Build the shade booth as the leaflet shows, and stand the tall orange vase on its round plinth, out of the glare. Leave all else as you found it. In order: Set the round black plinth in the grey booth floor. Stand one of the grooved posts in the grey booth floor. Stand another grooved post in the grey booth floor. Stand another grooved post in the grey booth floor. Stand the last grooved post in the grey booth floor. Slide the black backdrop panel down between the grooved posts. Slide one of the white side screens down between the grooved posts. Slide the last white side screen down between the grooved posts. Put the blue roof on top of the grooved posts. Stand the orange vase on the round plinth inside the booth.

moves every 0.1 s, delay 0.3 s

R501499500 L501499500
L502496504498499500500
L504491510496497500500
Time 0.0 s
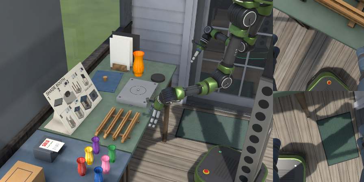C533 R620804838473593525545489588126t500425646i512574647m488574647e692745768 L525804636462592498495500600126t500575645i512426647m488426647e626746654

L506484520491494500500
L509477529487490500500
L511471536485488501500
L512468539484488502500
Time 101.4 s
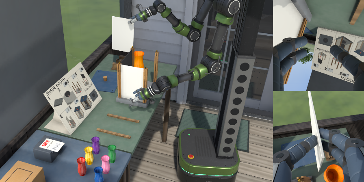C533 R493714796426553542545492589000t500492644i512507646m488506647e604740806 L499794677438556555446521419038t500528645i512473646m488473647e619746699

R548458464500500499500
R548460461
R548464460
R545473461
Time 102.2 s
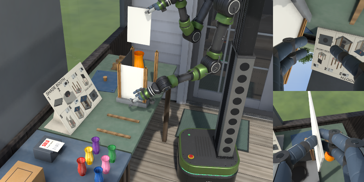C533 R521688773427553542545491589000t500492644i512507646m488506647e601734787 L499794676438556555446521419038t500528645i512473646m488473647e619746699

hold
hold
R502500501500499500500
Rt500523487i500481489
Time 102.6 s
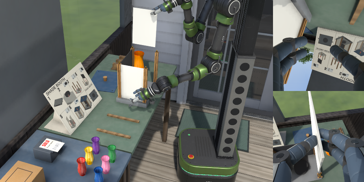C533 R529688766427554542545491589000t500492644i512507646m488506647e605735783 L499794676438556555446521419038t500528645i512473646m488473647e619746699

R502499501
hold
R501500502
R499502503499500499500
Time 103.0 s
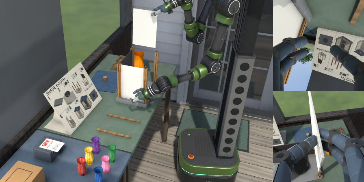C533 R529689765427554542544491589000t500492644i512507646m488506647e606735784 L499794676438556555446521419038t500528645i512473646m488473647e619746699

R497505504499500497500
R496507504499500496500
R497508504499500496500
R498510503
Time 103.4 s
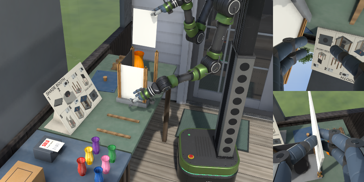C533 R529690765427554541544491589000t500492644i512507646m488506647e606735784 L499794676438556555446521419038t500528645i512473646m488473647e619746699

R500512502
R501514502500500499500
R502513501
R501511502
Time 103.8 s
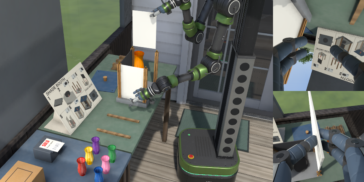C533 R528692766429558541544490589000t500492644i512507646m488506647e605735785 L499794676438556555446521419038t500528645i512473646m488473647e619746699

R500508502
R503507501501500503500
R508508499501500505500
R509507498
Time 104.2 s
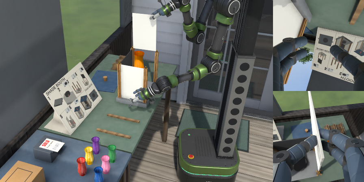C533 R528697766430558541544490589000t500492644i512507646m488506647e607737787 L499794676438556555446521419038t500528645i512473646m488473647e619746699

hold
hold
hold
hold
